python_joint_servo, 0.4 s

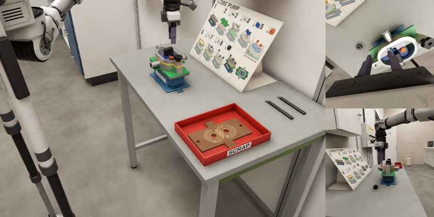R joints -30 110 91 91 70 89 -22, 759 -153 171, 0 0 -100, -61 -79 0, 44. Torso joints 607. Camera -76 -941 633, 56 58 -58, 70 -71 -3
arm.servo_j([-0.531, 1.924, 1.593, 1.582, 1.215, 1.548, -0.385])
arm.gripper.move(0.044)
torso.move(0.607)

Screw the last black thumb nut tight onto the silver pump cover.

arm.servo_j([-0.566, 1.901, 1.623, 1.524, 1.235, 1.537, -1.208])
